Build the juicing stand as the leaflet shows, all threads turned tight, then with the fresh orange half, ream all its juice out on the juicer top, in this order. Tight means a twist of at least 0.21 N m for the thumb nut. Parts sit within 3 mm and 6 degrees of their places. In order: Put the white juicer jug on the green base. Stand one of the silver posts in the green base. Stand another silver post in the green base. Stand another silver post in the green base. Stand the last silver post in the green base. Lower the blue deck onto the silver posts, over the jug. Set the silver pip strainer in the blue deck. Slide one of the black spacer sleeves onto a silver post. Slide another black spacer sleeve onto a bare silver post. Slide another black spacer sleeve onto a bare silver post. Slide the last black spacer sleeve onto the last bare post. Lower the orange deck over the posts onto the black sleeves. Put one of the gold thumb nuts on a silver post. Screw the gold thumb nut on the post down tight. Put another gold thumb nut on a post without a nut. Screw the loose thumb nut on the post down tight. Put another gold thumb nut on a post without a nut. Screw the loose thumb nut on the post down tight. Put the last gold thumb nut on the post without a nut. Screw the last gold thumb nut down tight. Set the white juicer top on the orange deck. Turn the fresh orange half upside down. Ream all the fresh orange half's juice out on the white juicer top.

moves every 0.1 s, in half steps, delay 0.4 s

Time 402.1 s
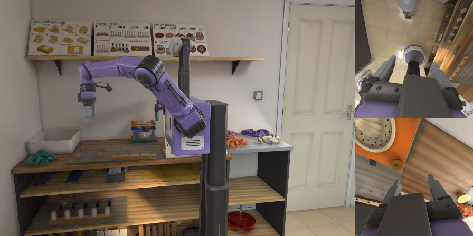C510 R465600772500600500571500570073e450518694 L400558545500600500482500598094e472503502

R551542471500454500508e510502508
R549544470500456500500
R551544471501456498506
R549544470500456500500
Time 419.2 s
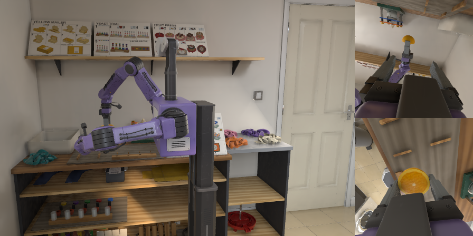C510 R382596684500600501491499600077e436496635 L378593623491500600400500491094e427567503

R492498462e507494503 L499498519
hold
hold
hold
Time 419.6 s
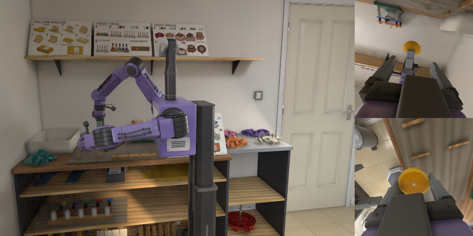C510 R377596662500600501491499600077e439497624 L377593635491500600400500491094e425568513

hold
hold
hold
hold
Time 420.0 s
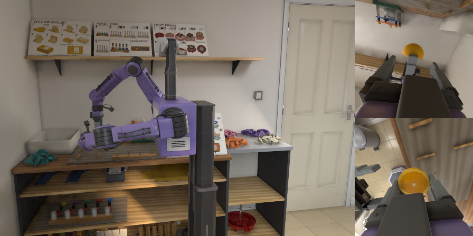C510 R376596656500600500491500600077e440497624 L377593638491500600400500491094e425569516

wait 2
L499500519
L496502540
L495502563
L494502576
L494502576
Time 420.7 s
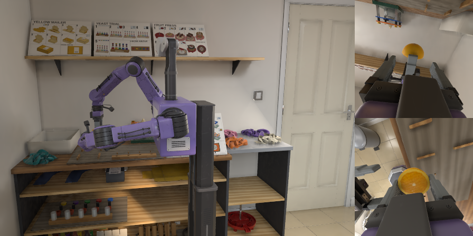C510 R376596656500600500490500600077e440497624 L377593638491500600400500491094e425569515

L494500567
L495500552
L496500542
L498500525
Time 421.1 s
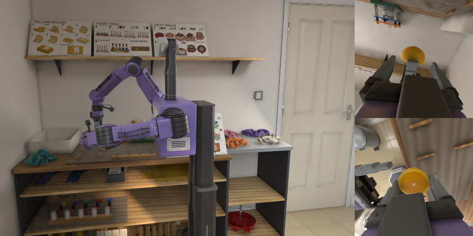C510 R376596656500600500490500600077e440497624 L376593647491500600400500491094e425569525

L499500513
hold
L500500500500500500495
hold
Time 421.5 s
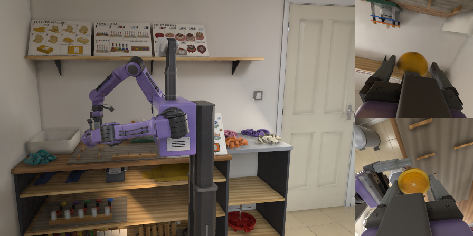C510 R376596656500600500490500600077e440497624 L375594658491500600400500491094e426570537

L500500500500500500495
hold
L498498499500498500495
L499498497
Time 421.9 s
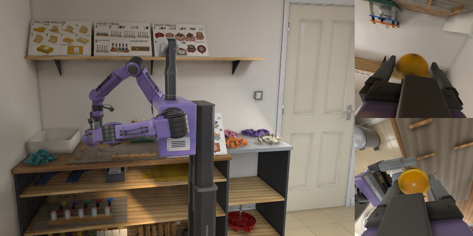C510 R376596656500600500490500600077e440497624 L375594660491500600400500491089e426570539

L497498497500498500495
hold
L498500499500500500495
hold
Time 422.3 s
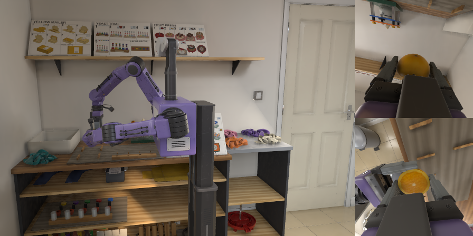C510 R376596656500600500490500600077e440497624 L375594660491500600400500491082e426570539

hold
hold
R503500499501500498517
hold
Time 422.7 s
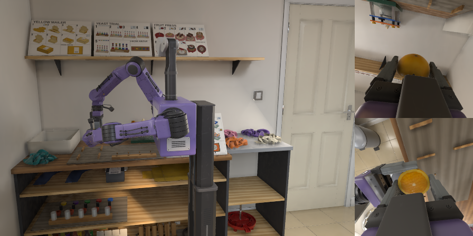C510 R376595656500600500490500600077e440497624 L375594660491500600400500491081e426570539

L498498499500500500504
L500498500500500500504
R500488500
R500464500 L503498499502500501504
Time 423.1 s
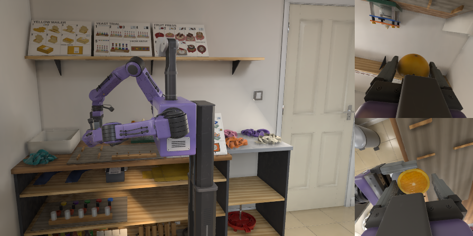C510 R376596656500600500490500600094e440497624 L375594660491500600400500491080e426570539

R499434502
R499408502
R501404503 L500500500497500523500
R502418501 L500500500493500564500
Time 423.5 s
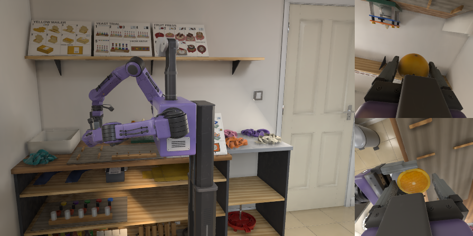C510 R376595656501600500490500600094e440497624 L375594660491500600400500491078e426570539

R502446501 L500500500490500602500
R500474500 L500498500488500621500
L500500500489500625500
R500498500 L500498500488500627500
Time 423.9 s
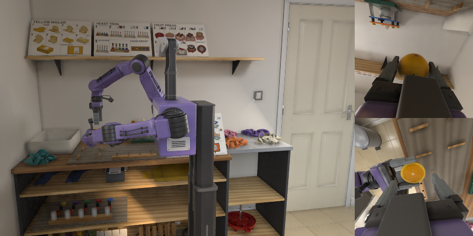C510 R376580656500600500490500600094e446494625 L375594659491500600401492491077e426571539

L500500500488500627500
L501498498488500627500
L501500498489500625500
L501498498489500625500
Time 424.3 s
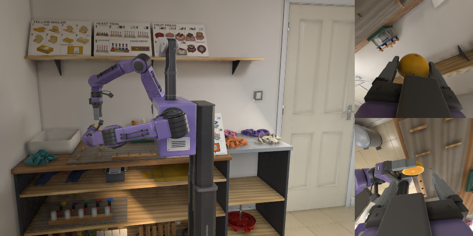C510 R376575656500600500490500600094e449492625 L375594660491500600431428494077e427573538

L500500500488500627500
L500498500488500627500
L500500500488500627500
L500498500489500625500
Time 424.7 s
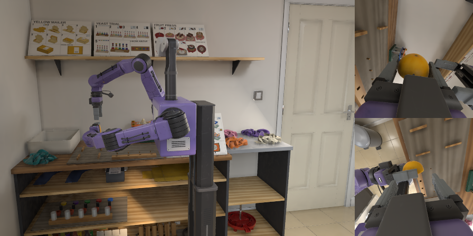C510 R376574656501600500490500600094e449492625 L375594659491500600502400500077e428577537

L500498500489500625500
L502500501489500625500
L502500501489500604500
L501500498493500562500
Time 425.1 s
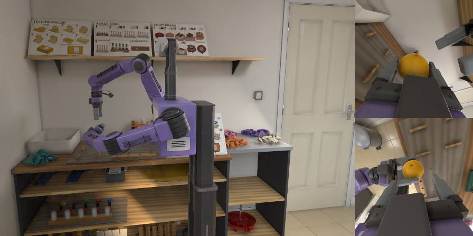C510 R376574656501600500490500600094e449492625 L375594660491500600572431507077e429581538

hold
hold
L500498500
hold
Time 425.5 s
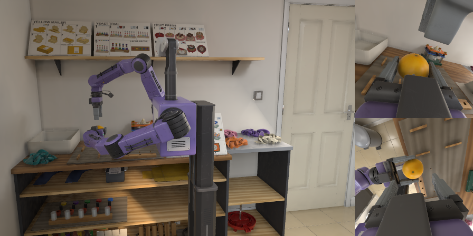C510 R376574656501600500490500600094e449492625 L375594660491500600599495509077e431585538

R500510500
R501526498e490508492
R499548497e482512490
R499566497e475514492
R499572497
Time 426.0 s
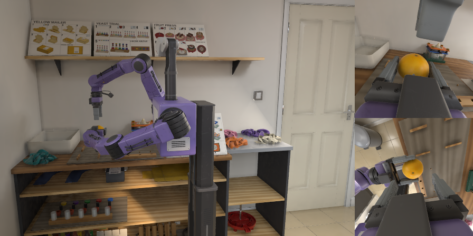C510 R376575656501600500490500600094e449492625 L375594659491500600600500509077e431586538

R501568498
R500556500
R500546500
R501532498
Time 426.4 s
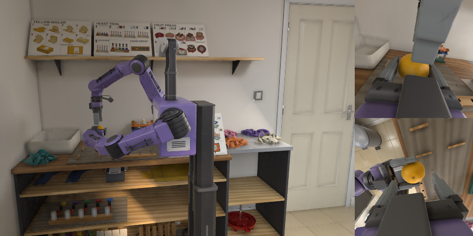C510 R376583656501600500490500600094e446494624 L375594659491500600600500509077e431586538

hold
hold
R502500501
R502500501499500502492
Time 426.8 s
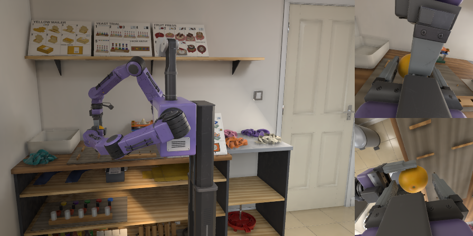C510 R376593656501600500490500600094e441496625 L375594659491500600600500509077e431586538

hold
R500500500500500500492
hold
R500498500500500500492
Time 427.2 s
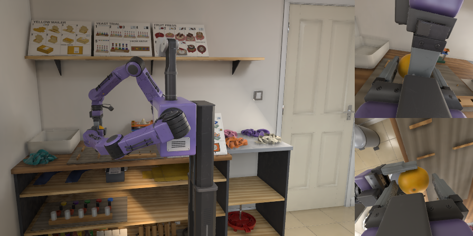C510 R376595656501600500490500600093e440497625 L375594659491500600600500509077e431586538

hold
hold
hold
R500500500500500500492 L503500499500500500517
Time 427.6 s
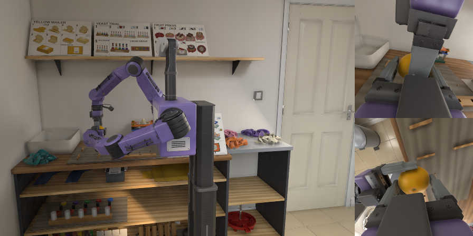C510 R376595656500600500490500600081e440496625 L375594660491500600600500509077e431586538

hold
hold
hold
R500498500500500500492 L501500487
L502500464e499514461
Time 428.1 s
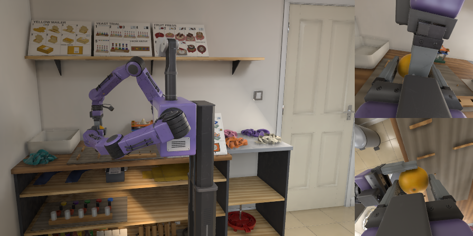C510 R376595656500600500490500600077e441496625 L375594660491500600600500509082e431585538

L505500431
L509498402
L513498380
L517498371
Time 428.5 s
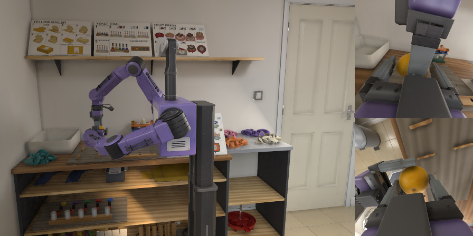C510 R376595656500600500490500600076e440496625 L375594659491501600600500509094e431586538

L521500368
L522500368
L524500371502502501500
L524498376
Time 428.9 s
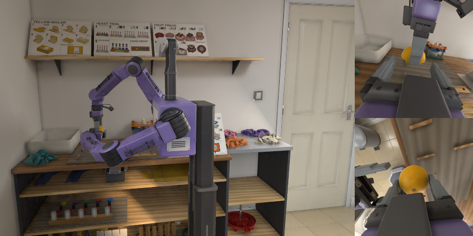C510 R375595656500600500490500600076e440497625 L376594644490501600600500510094e430588521

L521500392
L516498416
L510498446
L505500472
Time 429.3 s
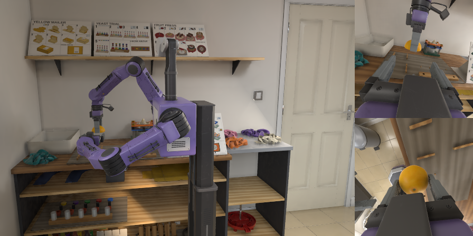C510 R376595656500600500490500600076e440497625 L380594621490501599599500510094e435589499

L504500491
hold
hold
R510498522500506500500
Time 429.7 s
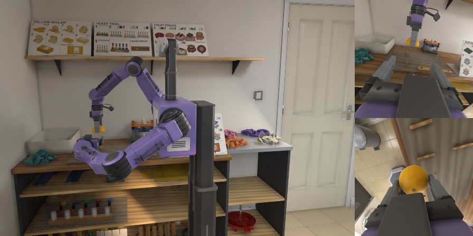C510 R376595656500600500490500600076e440497625 L383594604490500600600500510094e442589486

R520496545500512500500
R532496578500522500500e500492522
R542496602500526500500
R548494618502530501500
R551494621502532501500
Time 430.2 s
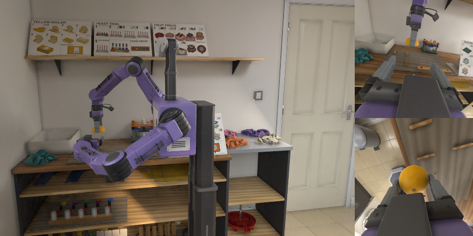C510 R376595657500600500491500600076e440496625 L383594603491500600600500509094e443589485

R551492621503532499500 L500500500
R551494621501532498500e488500554
R550494623501532498500e488504556
R552494626502532501500e488506560
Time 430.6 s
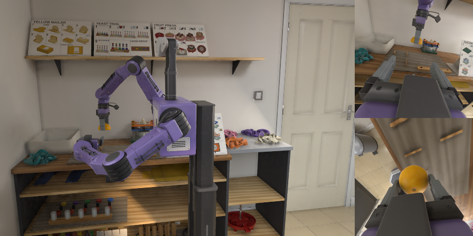C510 R382594673500600499505501600076e440495631 L383594603491500600600500509094e443589485

R552494626502532501500e488506564
R552492626502532501500
R552494624503532499500
R550494623503532499500
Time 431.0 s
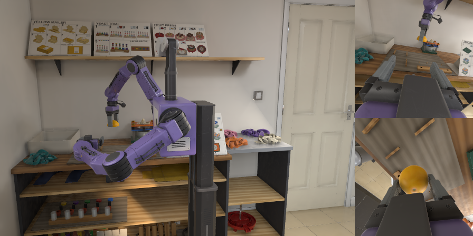C510 R391593694500600499525501597076e439494641 L383594603491500600600500509094e443589485

R550494623503532499500
R550494623500532500500
R552494626500532500500
R552494626502532501500
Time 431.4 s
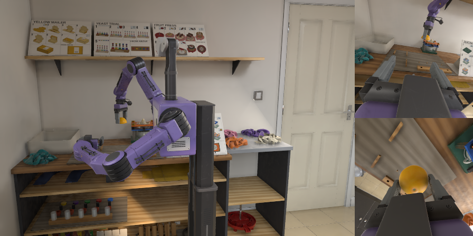C510 R400592716500600499543501590076e437496654 L383594603491500600600500509094e443589485

R552494626503532499500e503542581
R550496623503532499500e505548582
R550496623503530499500e511556587
R550498623502528501500e521562591
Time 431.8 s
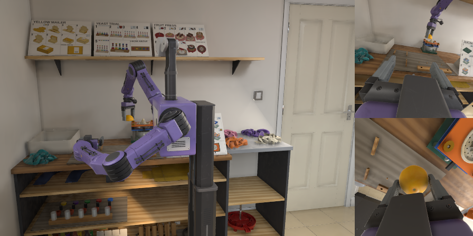C510 R409591738500600499560501580076e437500668 L383594603491500600600500509094e443589485

R549500620502528501500
R546500613502526501500
R538502592503522499500
R526500567503516499500
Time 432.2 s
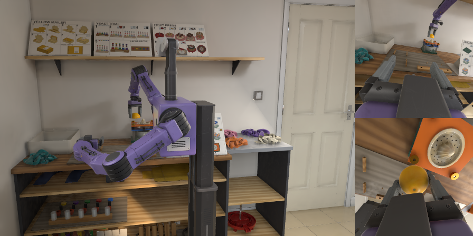C510 R418591760501600499575500567076e438508684 L383594603491500600600500509094e443589485

R512500538
R505498515502504501500
hold
hold
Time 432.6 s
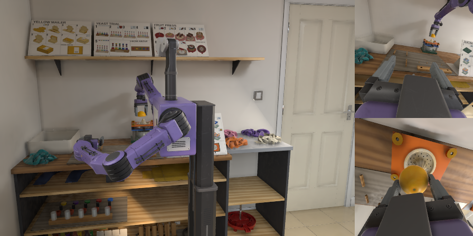C510 R426591778500600499583500555076e444520699 L383594604491500600600500509094e443589485

R500496500
hold
hold
hold
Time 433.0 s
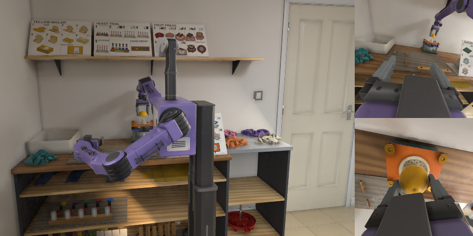C510 R428592784500600500586500550076e446525703 L383594603491500600600500509094e443589485

hold
hold
hold
hold
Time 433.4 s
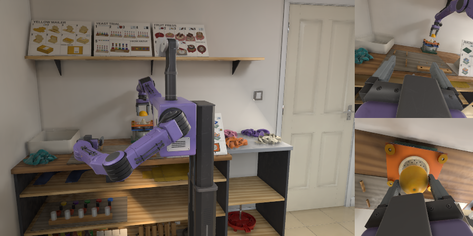C510 R428591785500600500586500550076e446525703 L383594603491500600600500509094e443589485

R501516498
R503530497
R503538497
R503534499
R500530500
R500526500
R500526500
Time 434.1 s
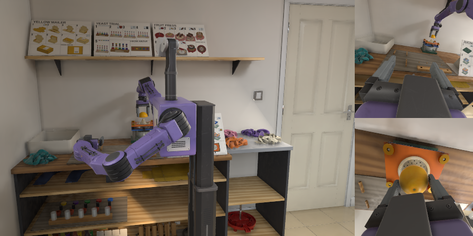C510 R428595784501600500586500550076e446526703 L383594603491500600600500509094e443589485

hold
R498510504
hold
hold
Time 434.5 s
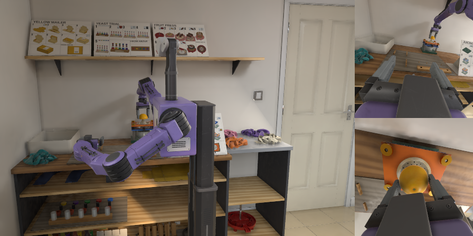C510 R428597784500600501586499551076e445527704 L383593603491500600600500509094e443589485

R499510502500546500500
R499512502500592500500
R498514504499626502500
R498514504499636502500
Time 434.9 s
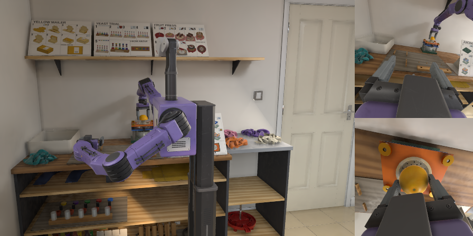C510 R429599784500600500586500551076e445527704 L383594603491500600600500509094e443589485

R498516504499638502500
R500516504498638499500
R501516503497638501500
R501516503499638502500
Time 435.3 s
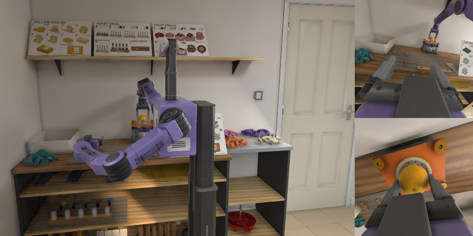C510 R428599784500600501599500510076e444528704 L383593603491500600600500509094e443589485

R501516503500638500500e482512497
R501516503498622499500e484514496
R502516501498546499500e491510501
R502516501498464499500e501504503
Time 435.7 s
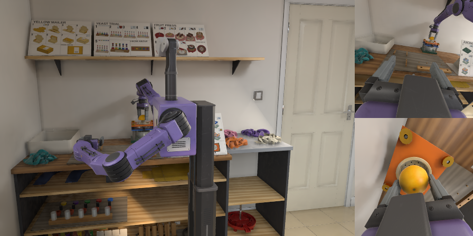C510 R428599784500600500567500426075e442529703 L383594603491500600600500509094e443589485

R504516502498440499500
R504516502498460499500
hold
hold
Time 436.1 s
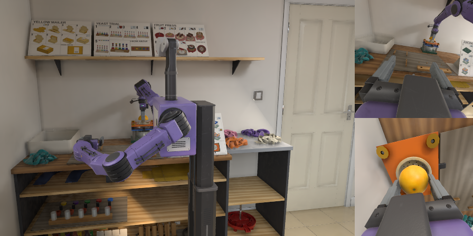C510 R428599784500600501516501401075e439530703 L383594603491500600600500509094e443589485

hold
R504516502498454499500
R504516502498408499500
R502516501496374498500
